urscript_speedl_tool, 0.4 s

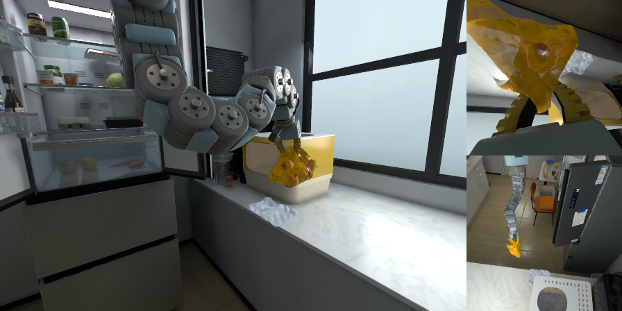R 203 147 738, 27 89 36, -89 8 45, 0. Base. Camera 1191, -1 18 98, 100 3 0

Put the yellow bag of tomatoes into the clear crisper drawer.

speedl(in_tool([0.000, 0.000, 0.000, 0.00, 0.00, 0.00]), a=5)
rq_move(255)
set_base([-0.285, 0.123, 0.399])
